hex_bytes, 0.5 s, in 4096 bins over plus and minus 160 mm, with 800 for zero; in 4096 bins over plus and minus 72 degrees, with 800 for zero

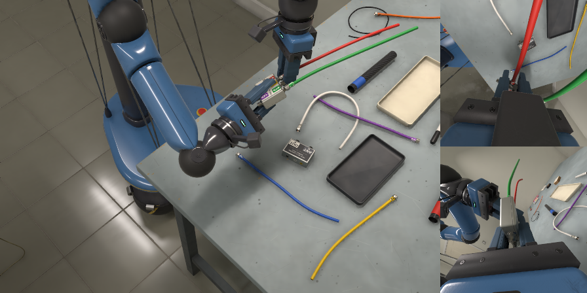R 103 710 629, 71 -15 69, 54 75 -39, 24. L 139 712 671, -3 99 -15, 28 -14 -95, 21. Base. Camera 932, -1 83 56, 100 1 0

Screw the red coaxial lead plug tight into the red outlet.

800800800800800800FDA8028067FD800800800FED800800800
